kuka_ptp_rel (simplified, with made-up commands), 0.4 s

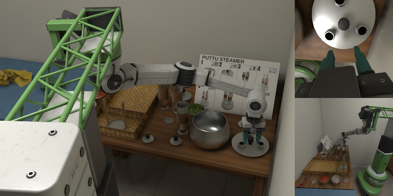R joints 47 71 91 52 -75 -78 -104, 454 -591 93, 0 0 -100, 5 -100 0, 48. Torso joints 479. Base. Camera -796 -369 1249, 79 15 -59, 13 -99 -8

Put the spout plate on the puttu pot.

PTP_REL {A1 0.25, A2 -1.33, A3 -1.22, A4 -6.80, A5 0.27, A6 1.74, A7 6.49}
